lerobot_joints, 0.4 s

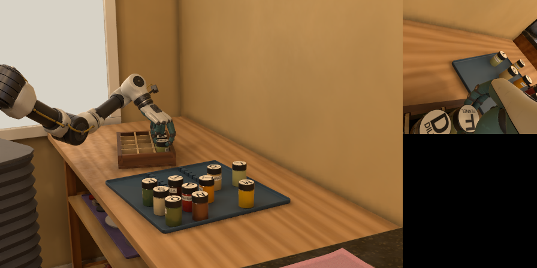R joints 57 -11 56 -46 -103 79, 631 -234 84, 0 -1 -100, 12 -99 1, 39, tips 15 20 124, 24 73 125, 6 74 125, -10 43 56, -22 42 51. Torso joints 252. Base. Camera -818 -1530 637, 76 59 -26, 61 -79 -1
{"j1.pos": 56.9, "j2.pos": -11.1, "j3.pos": 56.4, "j4.pos": -46.0, "j5.pos": -102.9, "j6.pos": 79.2, "grip.pos": 40, "thumb_x.pos": 15.1, "thumb_y.pos": 19.7, "thumb_z.pos": 124.1, "index_x.pos": 23.8, "index_y.pos": 73.0, "index_z.pos": 125.1, "middle_x.pos": 6.1, "middle_y.pos": 73.6, "middle_z.pos": 125.2, "ring_x.pos": -10.4, "ring_y.pos": 42.7, "ring_z.pos": 55.9, "little_x.pos": -22.0, "little_y.pos": 41.9, "little_z.pos": 50.9, "t1.pos": 251.6, "forward.pos": 0.0, "left.pos": 0.0, "turn_left.pos": 0.0}

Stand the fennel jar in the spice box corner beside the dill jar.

{"j1.pos": 56.9, "j2.pos": -11.0, "j3.pos": 56.9, "j4.pos": -45.4, "j5.pos": -103.0, "j6.pos": 78.2, "grip.pos": 51, "thumb_x.pos": 15.0, "thumb_y.pos": 13.6, "thumb_z.pos": 124.1, "index_x.pos": 24.8, "index_y.pos": 78.8, "index_z.pos": 125.0, "middle_x.pos": 6.0, "middle_y.pos": 79.4, "middle_z.pos": 125.1, "ring_x.pos": -10.1, "ring_y.pos": 42.3, "ring_z.pos": 56.1, "little_x.pos": -21.4, "little_y.pos": 41.2, "little_z.pos": 51.1, "t1.pos": 251.5, "forward.pos": 0.0, "left.pos": 0.1, "turn_left.pos": 0.0}
